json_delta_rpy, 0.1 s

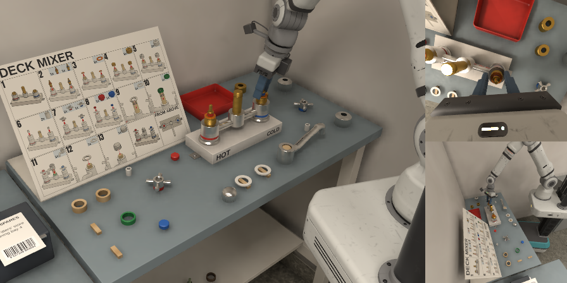R 588 127 116, 15 16 -98, 71 -70 0, 36. Camera -453 610 725, 78 -27 -57, -29 -95 4

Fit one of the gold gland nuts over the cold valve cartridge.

{"arm": {"position": {"x": 3.1, "y": -1.2, "z": 13.0}, "rotation": {"roll": 0.0, "pitch": 0.5, "yaw": -0.5}, "grip": 0.47}}
